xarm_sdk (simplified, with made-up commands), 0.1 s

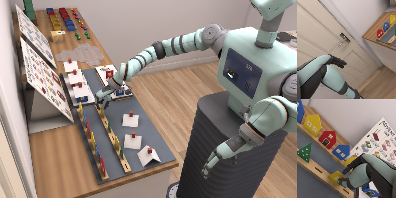R 561 -288 70, 7 0 -100, 99 -12 7, 6, tips 13 26 105, 13 53 105, 5 37 62. L 405 316 285, 0 0 -100, -100 0 0, 81, tips 13 10 103, 18 -89 104, 3 -90 105. Base. Camera 813 634 849, -37 -70 -60, -91 41 8
right.set_servo_cartesian([560.5, -287.7, 70.5, 175.9, -0.4, 83.2])
right.set_gripper_position(62)
right.move_thumb(13.2, 26.3, 104.7)
right.move_index(13.2, 52.9, 105.3)
right.move_middle(5.1, 36.7, 62.2)
left.set_servo_cartesian([404.9, 315.8, 285.2, 179.9, 0.0, -89.9])
left.set_gripper_position(850)
left.move_thumb(12.7, 10.3, 103.3)
left.move_index(17.8, -89.0, 104.3)
left.move_middle(3.4, -89.5, 105.3)
base.move(0.0, 0.0, 0.0)

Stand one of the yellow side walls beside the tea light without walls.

right.set_servo_cartesian([560.3, -288.0, 63.9, 175.9, -0.4, 83.1])
right.set_gripper_position(59)
right.move_thumb(13.3, 25.7, 104.9)
right.move_index(13.1, 52.8, 105.3)
right.move_middle(5.1, 36.8, 62.2)
left.set_servo_cartesian([405.0, 315.9, 285.1, 179.9, 0.0, -89.9])
base.move(0.1, 0.0, 0.0)
